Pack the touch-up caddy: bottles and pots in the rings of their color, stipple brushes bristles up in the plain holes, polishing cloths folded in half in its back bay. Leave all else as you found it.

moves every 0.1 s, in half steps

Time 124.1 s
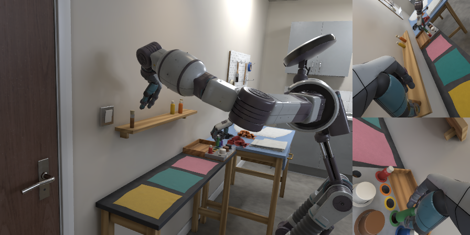C511 R588631740491594533401495489020t522539653i530578654m506579654e725546753 L470544548465593511470500405038t521472654i530413655m506413655e563530459

R500510500
R500504500
hold
hold
R501506502498500501500
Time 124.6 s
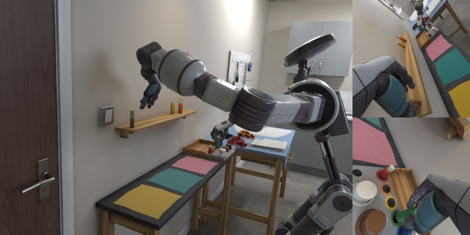C511 R588632740491594533401495489020t522539653i530578654m506579654e724546753 L470544548465593511470500405038t521472654i530413655m506413655e563530459

R501510502
R501514502
R498512501
R500510500
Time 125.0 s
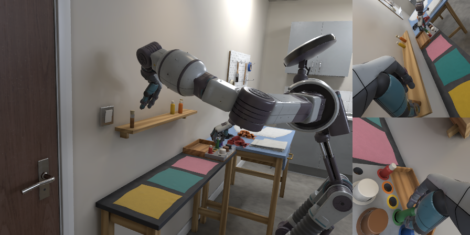C511 R588635740491594532401494489020t522539653i530578654m506579654e724547753 L470544548465593511470500405038t521472654i530413655m506413655e563530459

R500508500
R500512500
R500516500
R500518500
